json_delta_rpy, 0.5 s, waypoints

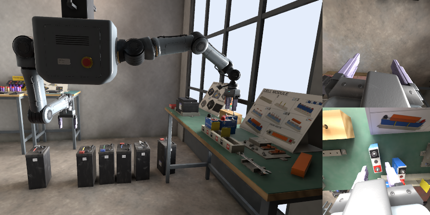R 230 -848 956, 0 0 -100, -96 -26 0, 52. L 454 259 751, 0 0 -100, 0 -100 0, 94. Base. Camera -952 -314 1175, 98 -7 -19, -7 -100 3

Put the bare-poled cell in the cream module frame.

{"right": {"position": {"x": -0.2, "y": -1.1, "z": -60.5}, "rotation": {"roll": -0.1, "pitch": 0.0, "yaw": 0.2}}, "left": {"position": {"x": -0.2, "y": -0.2, "z": -0.1}}}
